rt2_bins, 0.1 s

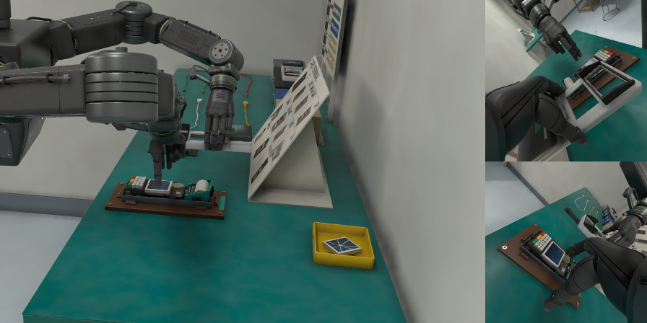R 371 -10 94, 4 0 -100, 13 99 0, 81, tips 13 -10 103, 20 87 105, 5 89 106, -8 34 56, -18 33 50. L 478 164 111, -3 -1 -100, 13 99 -1, 74, tips 14 6 105, 18 -82 106, 3 -80 106, -11 -80 104, -24 -89 85. Base. Camera 382 -1179 568, 12 93 -35, 99 -10 8

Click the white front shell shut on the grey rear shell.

0 132 113 131 128 128 128 0 128 128 128 128 128 128 128 128 128 128 128 128 128 128 128 117 114 127 127 128 128 71 128 128 128 128 128 128 128 128 128 128 128 128 128 128 128 128 128 128
